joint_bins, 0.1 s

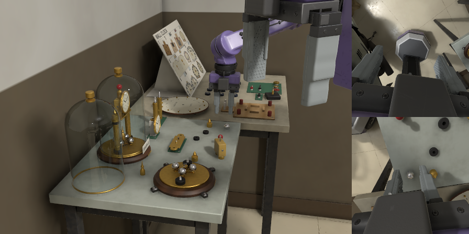R joints 93 140 64 122 -80 -82 -43, 168 -554 86, 3 3 -100, 78 -63 0, 33. L joints 142 19 46 82 -8 -99 69, 531 125 415, 0 0 -100, 0 -100 0, 94. Torso joints 821. Base. Camera 836 473 551, -40 -84 -37, -90 44 -2

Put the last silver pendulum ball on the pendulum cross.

122 123 123 122 125 142 121 90 128 128 128 129 127 129 128 255 129 128 128 128
